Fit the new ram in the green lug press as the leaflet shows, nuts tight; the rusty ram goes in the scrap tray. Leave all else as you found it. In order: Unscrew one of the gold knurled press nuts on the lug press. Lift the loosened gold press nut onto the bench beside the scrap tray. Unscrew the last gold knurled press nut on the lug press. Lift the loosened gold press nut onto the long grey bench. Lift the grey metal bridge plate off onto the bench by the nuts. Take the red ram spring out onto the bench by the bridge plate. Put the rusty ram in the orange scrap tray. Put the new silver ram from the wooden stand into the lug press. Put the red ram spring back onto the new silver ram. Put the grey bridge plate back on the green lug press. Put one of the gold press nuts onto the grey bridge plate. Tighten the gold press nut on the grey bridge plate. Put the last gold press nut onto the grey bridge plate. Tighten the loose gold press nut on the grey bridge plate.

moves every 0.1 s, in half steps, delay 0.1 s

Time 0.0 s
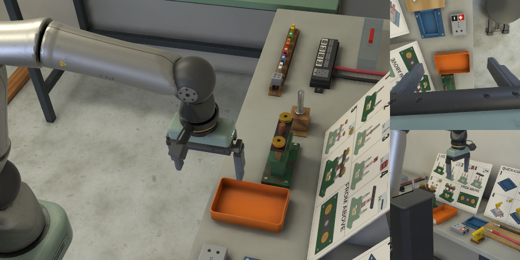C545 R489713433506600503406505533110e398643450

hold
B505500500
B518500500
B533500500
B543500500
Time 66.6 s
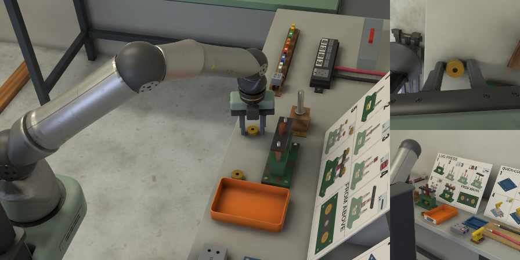C545 R516785529500600500600500496040e458682477

R500444500
R501422497
R505412491500502500503
R510408483500508500500
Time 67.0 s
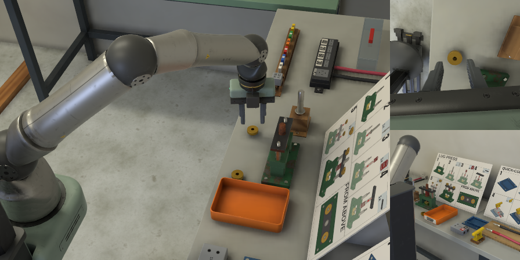C545 R516772529500600500600500496040e454677476

R514410472500512500500e477474482
R520416461500514500500
R524424450500516500503
R530442439500516500500
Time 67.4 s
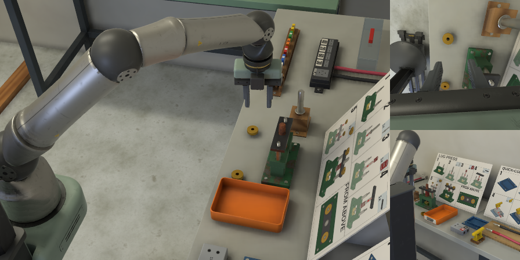C545 R520752522501600500599499486046e449670473

R538462427501516502500
R541484423501516502500
R537500430500514500500
R528506444497510499500
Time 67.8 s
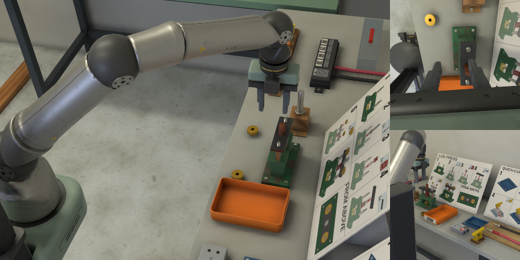C545 R528745506500600500597500474046e448670468

R519504463498506501500
R508502483500502500500
R504502494
hold
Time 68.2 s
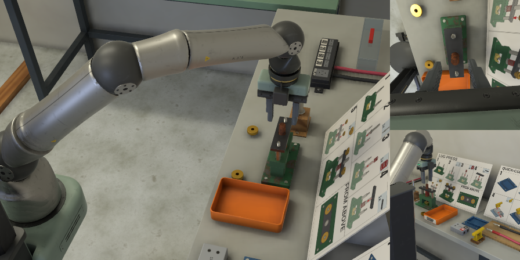C545 R532746499500600500595500470046e449672465

R500500500
R500502500
R500518500
R500534500
R500542500e509512492
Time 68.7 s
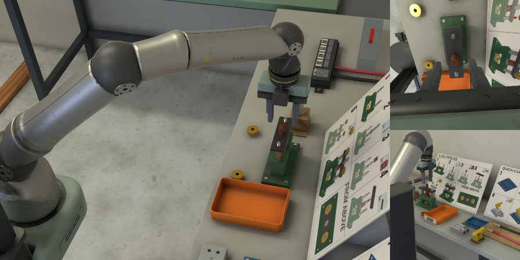C545 R532748499500600500595500470046e450672465

R500542500
R500536500
R499526503
R500514500
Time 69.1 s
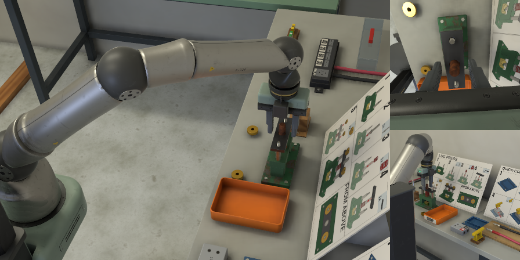C545 R532757499500600500595500470046e452675464

hold
hold
R500498500500500500460
R500500500500500500460
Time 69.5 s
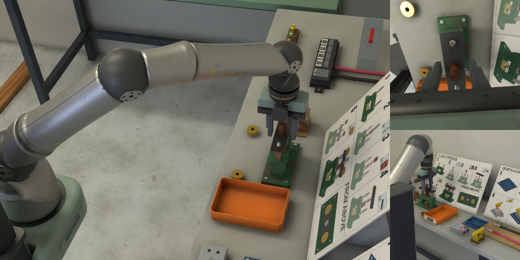C545 R532759499500600500595500470046e452675464

R500500500500500500463
hold
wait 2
R500474500
R500446500
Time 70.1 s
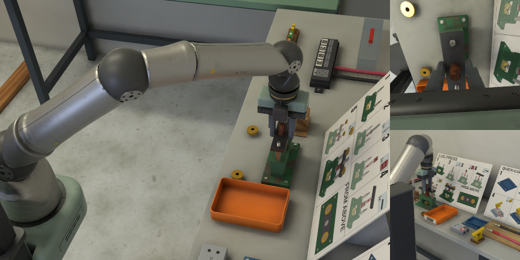C545 R532758499500600500596500470034e452675464

R498430501
R493432505
R468452516
R437482530e457458497
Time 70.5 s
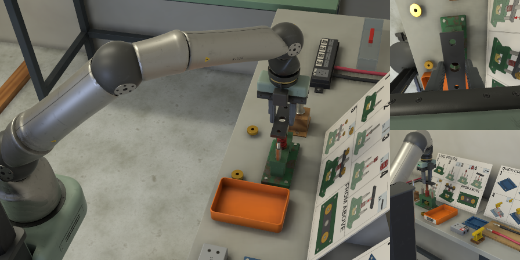C545 R531745499500600500595500470034e449671465

R421508539e453456496
R421528539
R435554532
R455578522
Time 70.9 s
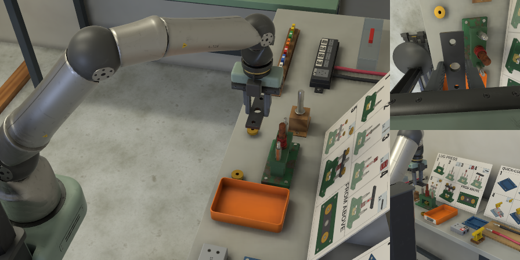C545 R516746507500600500595500470034e439662465

R472592512
R483596507
R493594503e535532500
R496590502e537536499
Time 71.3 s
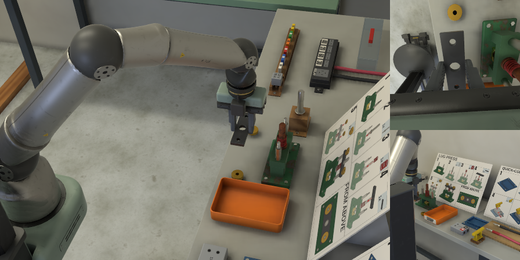C545 R508766510500600500596500470034e442664467

R500570500
R500550500
R500534500
R499522498
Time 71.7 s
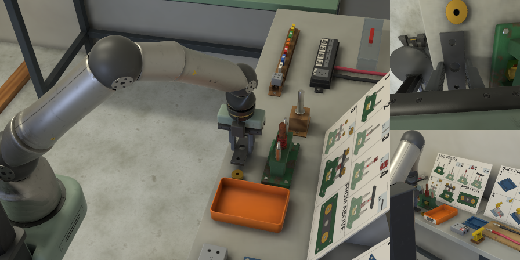C545 R508782511500600500596500470034e449671467

R500510500
hold
hold
R500502500500500500512
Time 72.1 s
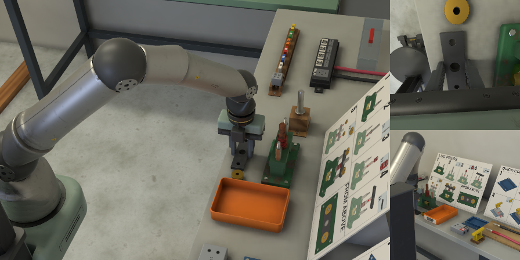C545 R508785510500600500596500470034e450672468

hold
hold
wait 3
R500476500496494500500
R501450497490484498500
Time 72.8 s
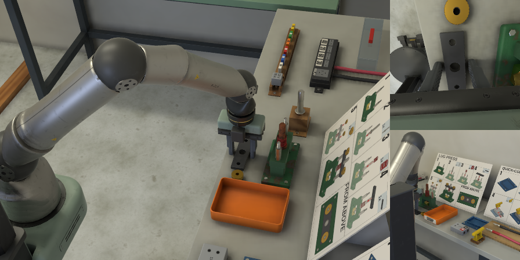C545 R508785510500600500595500470046e450672468

R500442496479466496500
R501448493469448498500
R504452494466440497500e483482527
R507454491465440494500e482482523
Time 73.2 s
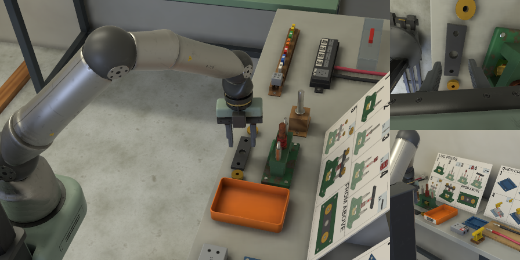C545 R508774509504599485600496496046e445667472

R510456489464440492500
R515462489465440489496
R522464486468440486500
R529468485469440483496
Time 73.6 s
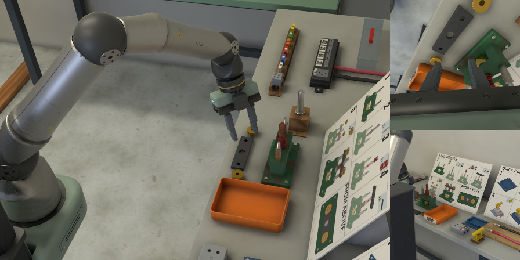C545 R511765507522591465590495543042e440663477

R537474484473440479500
R540480483476440475496e472478495
R540482483478442475500e476482491
R539486485481448476500e481486491
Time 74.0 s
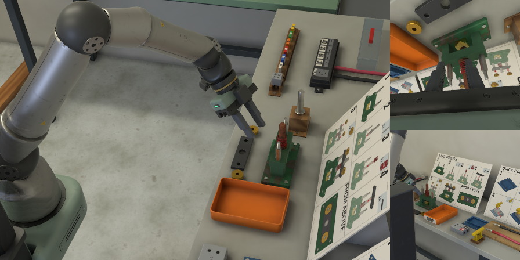C545 R518758504553577464560496580034e434657478

R528490490487460480500
R518494492492474486500
R509496496495488493500
hold
